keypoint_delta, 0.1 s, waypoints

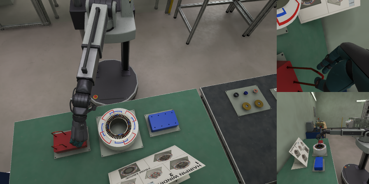R -249 927 205, -51 82 -27, 46 -1 -89, 16, tips 15 32 122, 24 64 123, 6 63 123, -9 31 79, -18 32 70. Base. Camera 1081, 6 88 47, 100 -7 0

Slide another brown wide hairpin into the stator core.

R499500500504500495499500504t500503500i500496499m500496500r500500498l500500500 B500500500
